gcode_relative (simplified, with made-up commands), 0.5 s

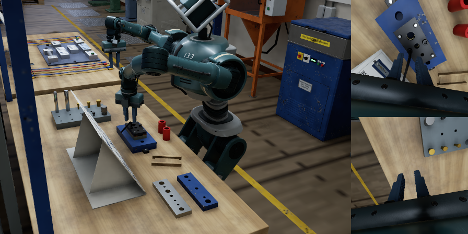R 288 -401 242, 0 0 -100, 100 0 0, 22. L 334 -44 114, -5 -4 -100, -70 71 0, 26. Base. Camera 800 1300 809, -41 -80 -43, -90 44 4

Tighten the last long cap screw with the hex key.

T2 G91 G1 X0.2 Y-0.1 Z-13.4
